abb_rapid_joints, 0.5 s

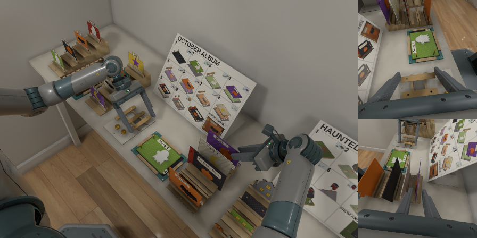R joints 53 39 -39 74 -89 90 -68, 690 -259 138, 0 62 -79, 100 0 0, 30. L joints 29 28 -26 98 -110 91 -55, 581 139 41, 0 -59 -81, -100 0 0, 109. Torso joints 759. Base. Camera 170 -423 922, 47 41 -78, 70 -71 5
T_ROB_R: MoveAbsJ [52.6,38.9,-38.7,73.9,-89.4,90.0,-67.9], vmax, fine, tool0;
T_ROB_R: g_MoveTo 30.4;
T_ROB_L: MoveAbsJ [29.3,28.3,-26.1,98.0,-110.1,91.3,-55.1], vmax, fine, tool0;
T_ROB_L: g_MoveTo 109.4;
Set_torso [759.4];
Set_base [0.0,0.0,0.0];

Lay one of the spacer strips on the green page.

T_ROB_L: MoveAbsJ [29.1,23.3,-29.8,107.7,-114.7,93.4,-43.2], vmax, fine, tool0;
T_ROB_L: g_MoveTo 105.3;
Set_base [0.1,-0.1,0.0];
